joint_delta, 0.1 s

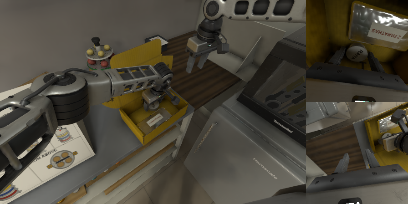R joints 105 43 -114 82 103 -73 15, 531 -254 192, 7 5 -100, -36 93 2, 50. L joints 74 -15 -105 43 -107 72 -85, 508 -83 24, 19 11 -98, -49 87 0, 69. Torso joints 468. Base. Head -10 50. Camera 116 -14 517, 63 -11 -77, -17 -98 0

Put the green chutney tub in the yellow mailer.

L541523515568512535529500 B500500500
